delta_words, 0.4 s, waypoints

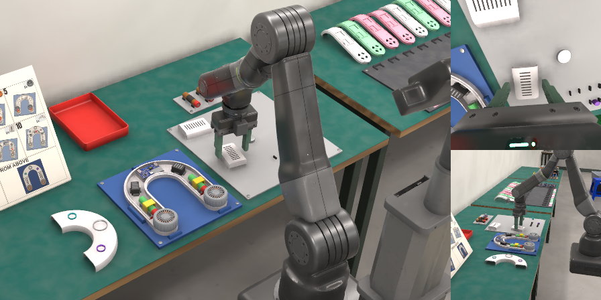R 88 1227 1539, 0 100 0, 90 0 44, 68. Base. Camera 1259, 4 62 78, 100 -6 0

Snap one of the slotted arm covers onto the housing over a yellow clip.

R left 1 down 17 tipaway 0 B500500500
